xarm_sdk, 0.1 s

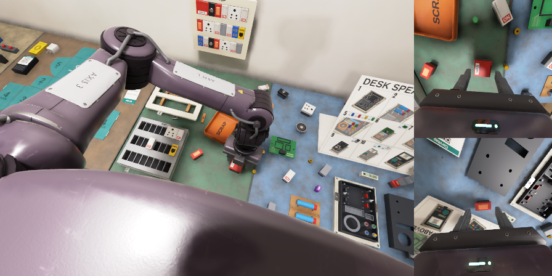R 488 -571 71, 0 1 -100, -55 84 1, 56. L 382 -14 63, 0 0 -100, -12 -99 0, 56. Base. Camera 118 15 715, 44 14 -89, 30 -95 0
right.set_servo_cartesian([488.0, -571.2, 70.7, 179.5, 0.0, -146.7])
right.set_gripper_position(430)
left.set_servo_cartesian([382.2, -14.4, 63.2, -179.9, 0.1, -6.9])
left.set_gripper_position(430)
base.move(0.0, 0.0, 0.0)

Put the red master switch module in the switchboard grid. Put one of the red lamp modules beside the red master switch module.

right.set_servo_cartesian([489.0, -573.0, 62.1, 179.9, -0.1, -147.1])
left.set_servo_cartesian([381.9, -14.0, 63.6, -179.9, 0.0, -7.0])
base.move(0.0, -0.1, 0.0)
